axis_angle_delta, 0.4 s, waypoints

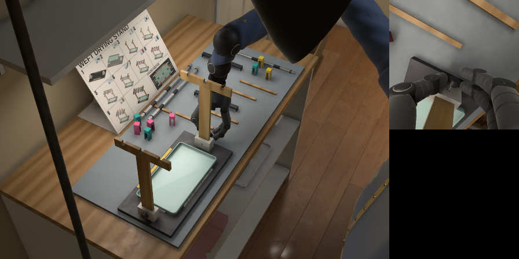R 704 -241 54, 2 19 -98, -95 -30 -8, 22, tips 0 -24 176, 15 20 177, -15 22 178. Base. Camera 248 908 1318, 29 -64 -71, -91 -41 0

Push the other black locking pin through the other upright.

position: -0.1 -0.5 0.0; rotation: -0.26 0.95 0.18 0.1; gripper: 2.3; thumb: 0.0 0.0 0.0; index: 0.0 0.2 0.1; middle: 0.0 0.0 0.0
base: 0.0 0.0 0.0
